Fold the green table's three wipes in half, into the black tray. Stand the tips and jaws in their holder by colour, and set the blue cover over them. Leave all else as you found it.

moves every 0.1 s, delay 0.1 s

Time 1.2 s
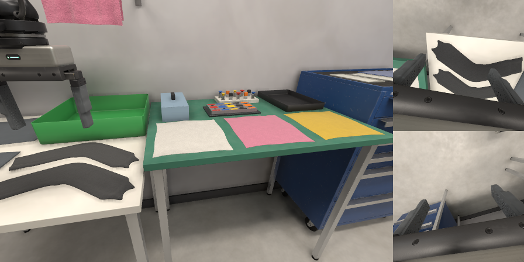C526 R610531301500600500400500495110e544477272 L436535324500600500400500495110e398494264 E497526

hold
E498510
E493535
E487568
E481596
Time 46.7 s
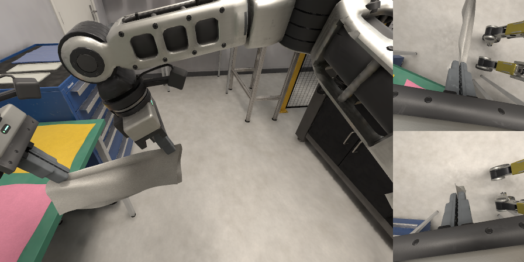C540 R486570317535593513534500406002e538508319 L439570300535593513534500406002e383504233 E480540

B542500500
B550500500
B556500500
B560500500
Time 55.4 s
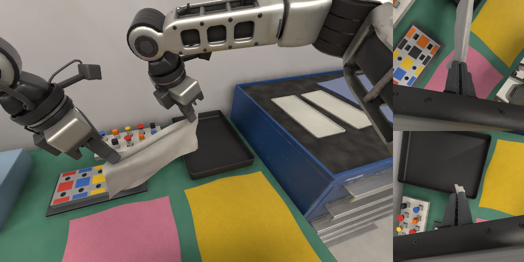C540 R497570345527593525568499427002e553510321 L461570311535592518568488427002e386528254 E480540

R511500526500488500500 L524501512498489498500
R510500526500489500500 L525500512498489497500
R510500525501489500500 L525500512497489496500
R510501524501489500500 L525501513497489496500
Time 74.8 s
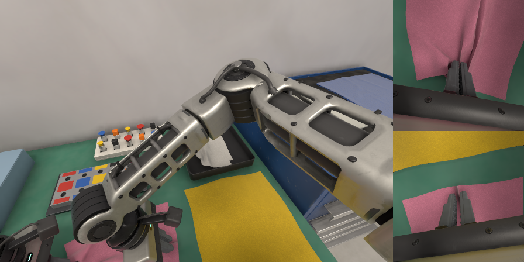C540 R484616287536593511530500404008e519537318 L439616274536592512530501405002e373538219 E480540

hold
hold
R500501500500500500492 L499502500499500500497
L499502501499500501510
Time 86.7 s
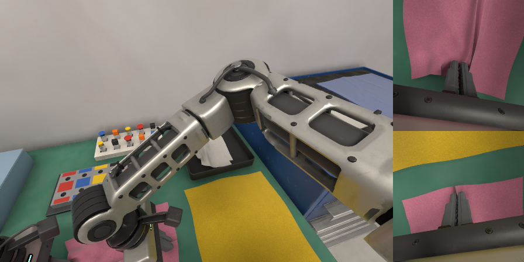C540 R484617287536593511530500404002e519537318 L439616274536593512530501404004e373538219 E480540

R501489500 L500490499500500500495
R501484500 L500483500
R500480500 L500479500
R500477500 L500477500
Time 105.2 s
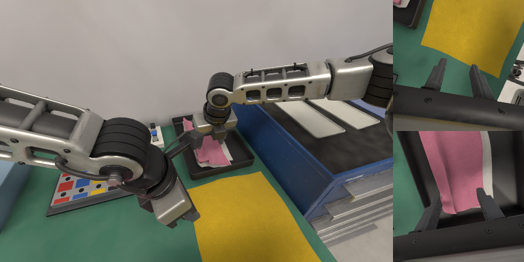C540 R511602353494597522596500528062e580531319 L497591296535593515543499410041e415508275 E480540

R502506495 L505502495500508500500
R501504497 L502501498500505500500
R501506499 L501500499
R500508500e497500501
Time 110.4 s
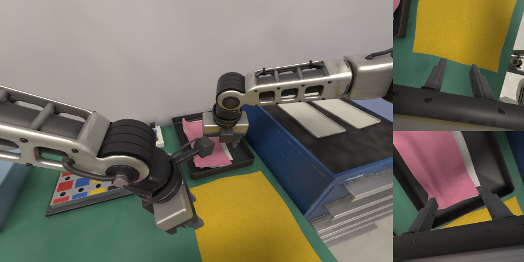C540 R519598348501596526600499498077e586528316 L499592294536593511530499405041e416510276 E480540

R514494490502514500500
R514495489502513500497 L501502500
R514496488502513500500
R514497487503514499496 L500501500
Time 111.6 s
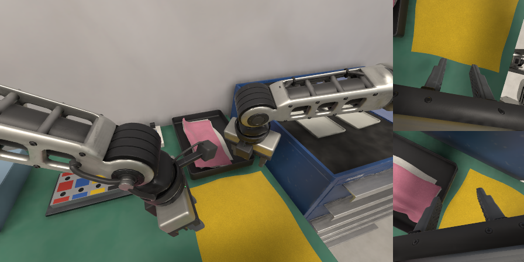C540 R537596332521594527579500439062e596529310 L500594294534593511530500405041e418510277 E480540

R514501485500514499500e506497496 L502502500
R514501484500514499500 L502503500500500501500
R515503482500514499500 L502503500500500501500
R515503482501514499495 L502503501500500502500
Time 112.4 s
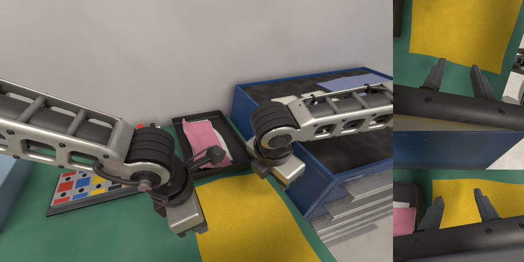C540 R550598316533593517546500411053e602532305 L502598294528596508530500404044e424511280 E480540

R513512482500513500500 L508515501497500509500
R511514484500511500500 L509517501497500510500
R507511488499507500500 L506514501498500508500
R504506492500504500500 L504508501499500504500
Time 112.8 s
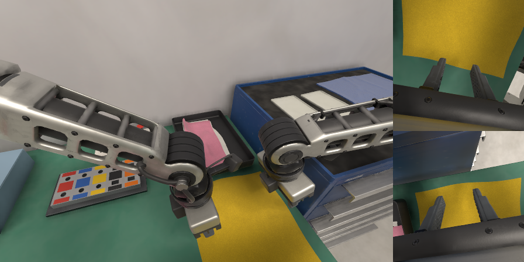C540 R555603310535593512532500405050e605534303 L505604294516599505530500404044e433514283 E480540

R502503496500502500500 L502504501
L500501500500500501500
L500500500
hold
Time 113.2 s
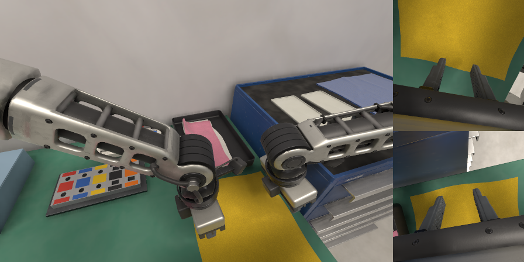C540 R555604308536593511529500404050e606535302 L506605295513599504530500405044e437515284 E480540

R499501500 L500501500
R500509500 L500509500500500501500
R500518500 L500518500499500502500
R500521501 L500522500499500503500
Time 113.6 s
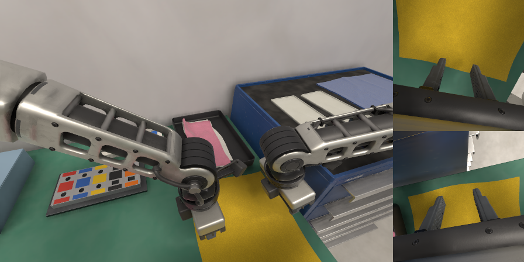C540 R555608308536593511530500404050e605536303 L506609295511599503530500405044e438517285 E480540

R500520500 L499521500499500503500
R500514500 L500514500
R500508500 L500508500500500501500
R500505500 L500505500e497508501
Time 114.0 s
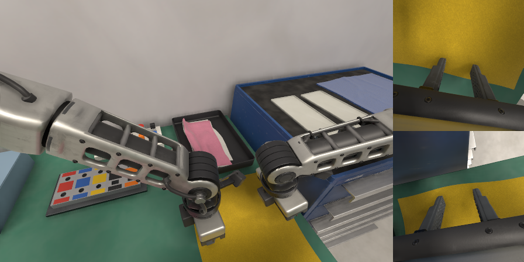C540 R555615308536593511530500404050e603538304 L506616295508600502530500404044e441521286 E480540

R500505500e497498504 L500505500e495513502
R500505500e497498503 L500505501e497508501
R500504501 L500504501
hold
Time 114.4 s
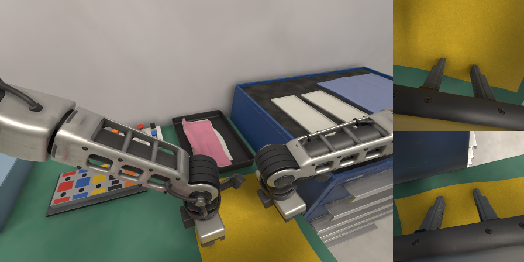C540 R555616309536593511529500404050e603538305 L506617295508600503530500405044e440524286 E480540

R500501500500500500497
R500501500500500500509
hold
hold
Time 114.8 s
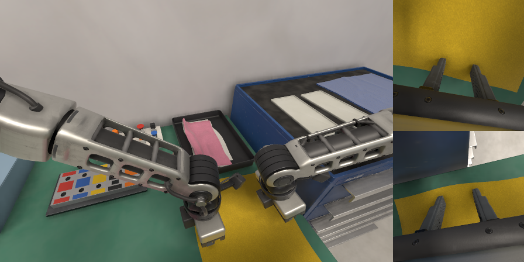C540 R555616309536593511529500404049e602538305 L506617295508600503530500405044e441524286 E480540

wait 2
R500501500500500500490 L500503500500500500492
R500501500500500500490
R500501500500500500503
hold
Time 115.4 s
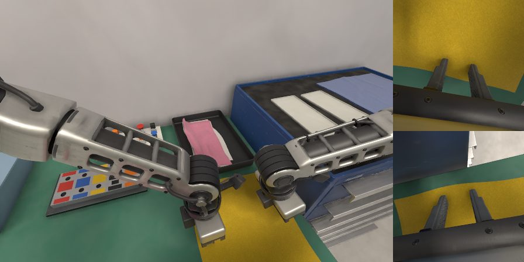C540 R555616309536593511529500404042e602538305 L506617295508600503530500405037e441524286 E480540

R500501499500500500490 L500503500500500500494
R500501499500500500490
hold
R500501501500500500503
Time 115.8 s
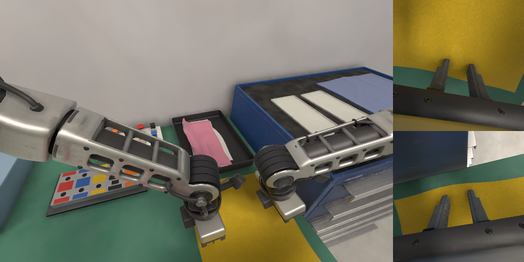C540 R555616309536593511529500404032e602538305 L506617295508600503530500405032e441524286 E480540

R500501501500500500492 L500503500500500499492
R500501501500500500490
L500503500500500500500
R500501500500500500504
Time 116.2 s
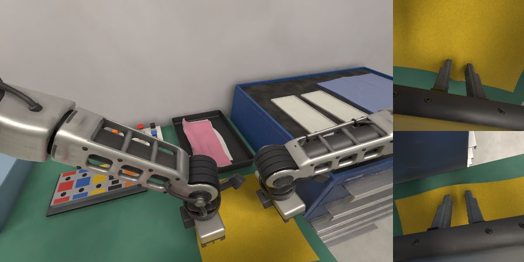C540 R555616309536593511529500404024e602538305 L506617295509600503530500405025e440524286 E480540

hold
hold
R501501500499500500490 L499503500500500500493
R501501500499500500490
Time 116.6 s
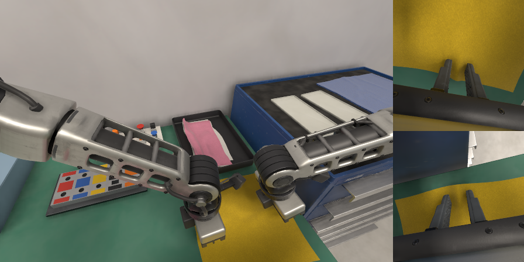C540 R555616309536593511529500404018e602538305 L506617295508600503530500404018e440524286 E480540

hold
R500501500
hold
hold
R500501500500500500493 L500503500500500500492
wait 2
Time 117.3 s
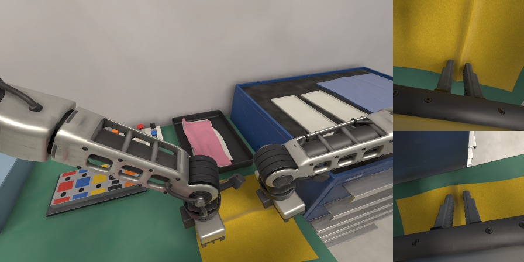C540 R555616309536593511529500404011e602538305 L506617295508600503530500405011e440524286 E480540

hold
R501501500500500500494 L499503500499501500494
R501501500500500500494 L499503500499501500494
L499503500500500500500
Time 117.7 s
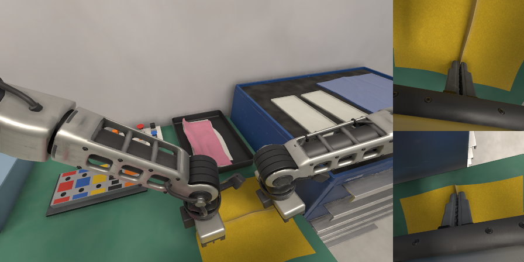C540 R555616309536593511529500404002e602538305 L506617295509600503529500404002e440524286 E480540

hold
hold
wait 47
R500498500 L499500500
R500494500 L499495500
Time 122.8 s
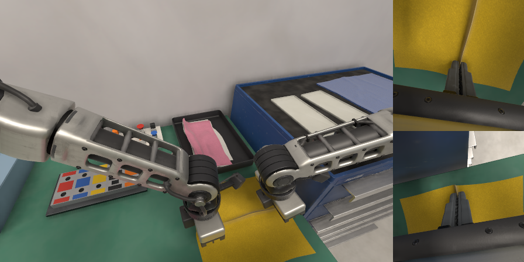C540 R555616309536593511529500404002e602538305 L506617295509600503529500404002e440524286 E480540

R500487501 L500487500
R499480501 L499480500
R498475501 L498476501
R498473502 L497473502
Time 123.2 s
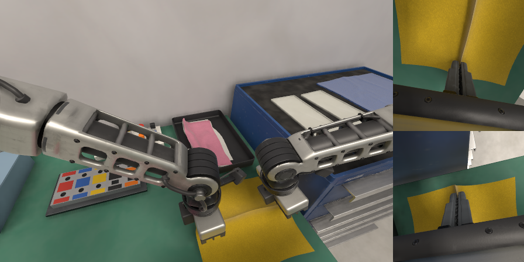C540 R555611309536593511529500404002e603536304 L506612295509600503529500404002e439521285 E480540

R498472503 L497471503
R497471503 L497471503
R496470504500500500500 L495470504
R495469505 L494469505
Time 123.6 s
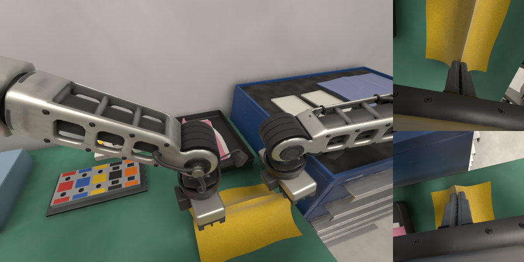C540 R554598310536593511529500404002e605532303 L504599296509600503529500404002e435515283 E480540

R494470506 L494470506500500499500
R494472507 L493472507
R493476509e493487505 L493476508
R492481510500499500500 L494480509500499500500
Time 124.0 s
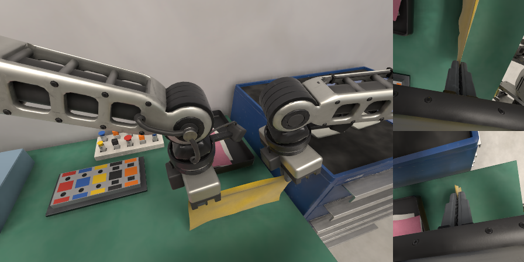C540 R551584313536593511529500404002e603526304 L501585299510599503529500404002e429508280 E480540

R491485514500495500500 L494484509499495499500
R490488518500492500500 L495487509498492498500
R489490523500491499500 L495489509498491498500
R488491528500491500500 L495491509499491498500
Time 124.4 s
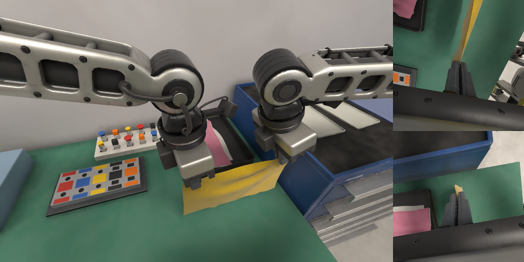C540 R547578318535593513535500406002e600524306 L499579303511599502535498407002e427507279 E480540

R487493530500491500500 L496492510499490498500
R487494530501490500500 L497493511498490498500
R488495529501490500500 L498494511498491497500
R490496527500490500500e492494505 L499495510498490497500
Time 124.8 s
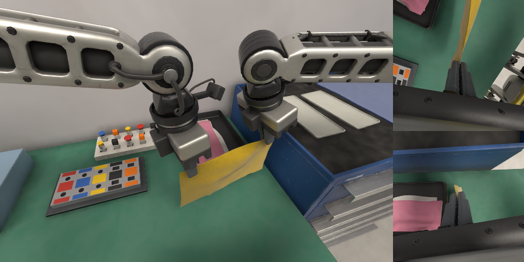C540 R541574333533593519550500413002e594522311 L497575308514599501550494414002e424506278 E480540

R491496526500490500500 L500496510498490497500
R491496526501490500500 L502497510498490497500
R491497525501489500500 L503498511498489496500
R491498525500489500500 L504498511498489496500
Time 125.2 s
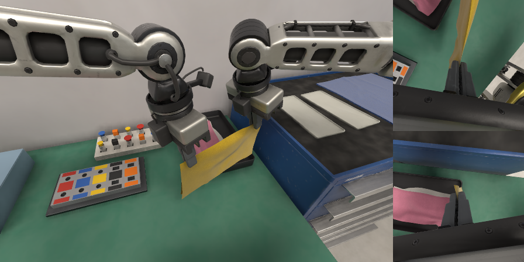C540 R537573344530593523563499422002e590521313 L497573312519598501562488423002e424507278 E480540

R492498524500490501500 L505498511498489496500
R492498524501490501500 L506498510498489496500
R493499523501489500500 L506499510499490496500e503499501
R492500522500489500500 L506500511499490496500
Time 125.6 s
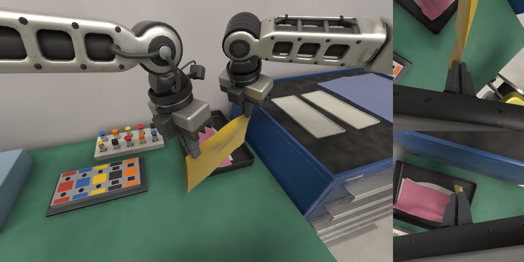C540 R533572355525593528574500433002e587521315 L500572317525597502574482435002e425508279 E480540

R492500522500490500500 L506500511499489496500
R493500522500490500500 L507500511499489495500
R493500521501489500500 L508500510499490495500
R493500520501489500500 L509500511499489496500
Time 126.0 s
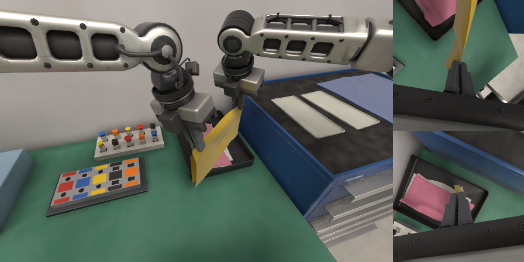C540 R530572364521593531584499446002e584521317 L503572321531595504582476448002e426510280 E480540

R493500520500490500500 L509500511499489496500
R493500520500490500500 L510500511499490495500
R493500519500490500500 L510500512499490495500
R493500519501490501500e494498502 L510500513499489495500
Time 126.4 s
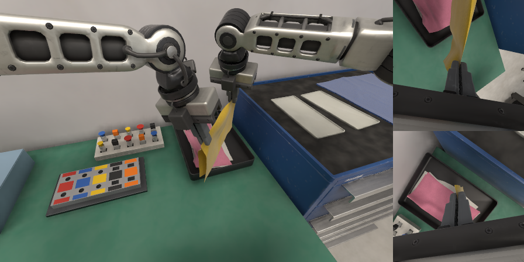C540 R528572372516593534591499458002e581522318 L506572326536593508587470460002e428511281 E480540

R494500518501490501500 L510501512499489495500
R494500518501490500500 L511501512499490495500
R494501518501489500500 L512501513499490495500
R494501518501489500500 L512501514499490495500
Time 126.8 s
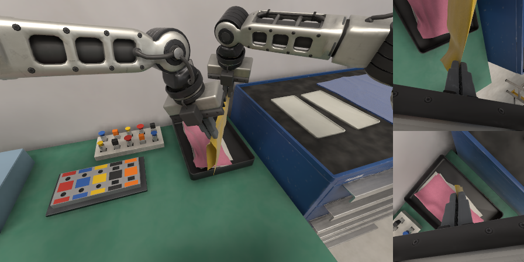C540 R524572381510593537597500475002e577522319 L511572332542590513589462477002e432513282 E480540

R494501517501490500500 L512501514500490494500
R494501517501490500500 L512501514500490494500
R494502517501490500500 L512502515499490495500
R496502516501490500500 L513502515499490495500
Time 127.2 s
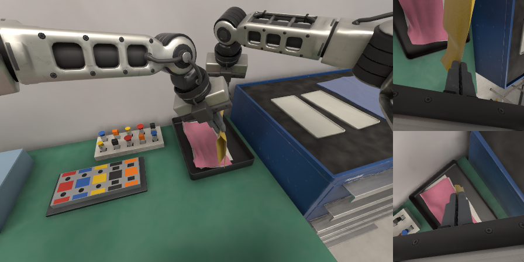C540 R522573389504592539600500490002e574523321 L517573338547586519588454491002e436515284 E480540

R496503515500490500500 L514502515500489495500
R497502515501490500500 L514502516501489495500
R497503515501489500500 L515503516501490495500
R497504515501489500500 L515504516501490495500
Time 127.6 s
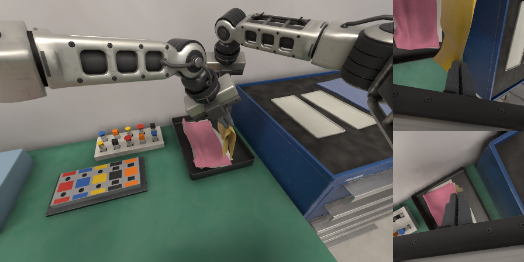C540 R520574396498592539600500506002e571525322 L523574345549583526585448505002e442517285 E480540

R497505515501490500500 L515504517501489495500
R497504514501490500500 L515504517501489495500
R498504512501491500500 L515504515501491495500
R499504510501492500500 L513504513501492496500
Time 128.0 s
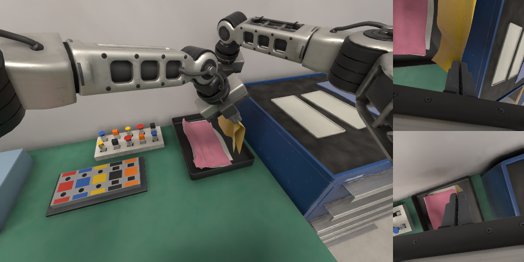C540 R519576402492592539598500520002e567527323 L529575352551579534580442516002e448519285 E480540

R499503507500494501500 L509503509501494497500
R499502504500497501500 L506502506
L502501503500498500500
L501500501500499500500
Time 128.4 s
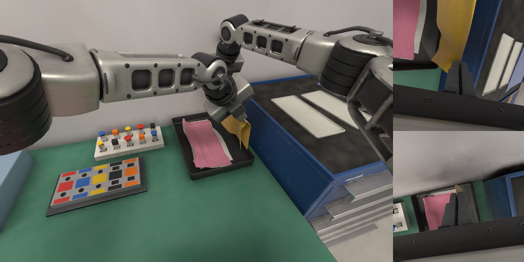C540 R518577405488591539596500529002e565529324 L533577356551577539575438523002e454522286 E480540

hold
hold
hold
R501500500500499500500
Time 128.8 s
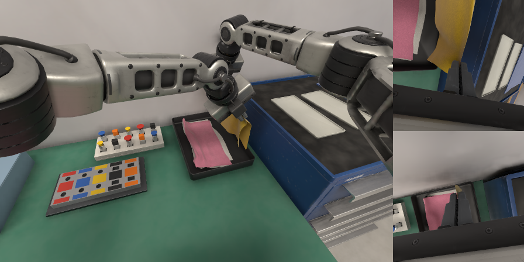C540 R518577405488591539596500529002e565529324 L533577356551577539575438523002e454522286 E480540

hold
R500500500
hold
hold
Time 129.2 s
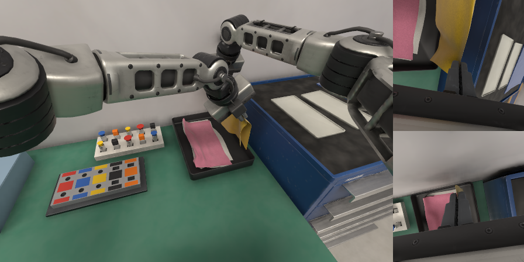C540 R519577405488591539596500530002e566529324 L533577356551577539575438523002e454522286 E480540

hold
hold
R500502500 L500502500
R500504500 L500505500
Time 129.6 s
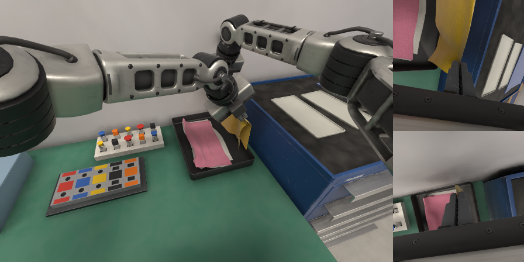C540 R518577405488591539596500530002e565529324 L533577356551577539575438523002e454522286 E480540

R501507501 L501509500
R502510501 L502512500
R502512500 L502514500
R501513500e500501500 L501515500
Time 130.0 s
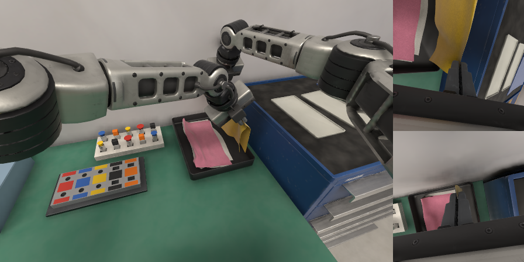C540 R519581405488591539595500530002e566531324 L534582356551577539575438523002e455525286 E480540

R500513500e500501500 L500515500
R500512500e500505501 L499514500
R498512499500500499500 L498512500499500501500
R495512499 L495512498499500502500
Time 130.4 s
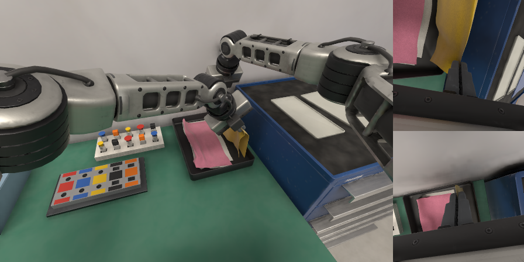C540 R519588405488591539596500530002e565533324 L534589356550577539576439523002e456529286 E480540

R491511497500500499500 L491511497499500502500
R488509496501500499500 L488509497499500502500
R486508496501500498500 L486508496499500503500
R487508496 L486507496499500504500
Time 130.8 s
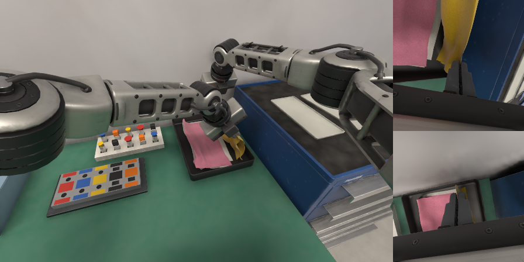C540 R515591404490591539595498530002e564534324 L530593355548579538577441524002e454529286 E480540

R487507496500500498500 L487506496499500505500
R487507496501500498500 L487505496499500505500
R487507496 L487506496498500504500
R488508496501500498500 L488507496498500504500
